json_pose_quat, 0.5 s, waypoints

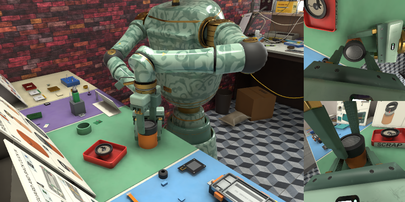R 498 287 31, 62 73 -27, 76 -65 -1, 63. L 498 288 75, 0 0 -100, -92 -39 0, 63. Base. Camera 902 844 478, -55 -72 -42, -78 62 -3
{"right": {"position": [0.498, 0.287, 0.031], "rotation": [0.255, -0.725, -0.332, -0.547], "gripper": 0.063}, "left": {"position": [0.498, 0.288, 0.075], "rotation": [0.000, 0.833, -0.554, 0.000], "gripper": 0.063}, "base": [0.000, 0.000, 0.000]}

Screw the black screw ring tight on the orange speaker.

{"right": {"rotation": [0.256, -0.724, -0.333, -0.547], "gripper": 0.053}, "left": {"position": [0.499, 0.287, 0.074], "rotation": [-0.001, 0.438, -0.899, 0.000], "gripper": 0.053}}
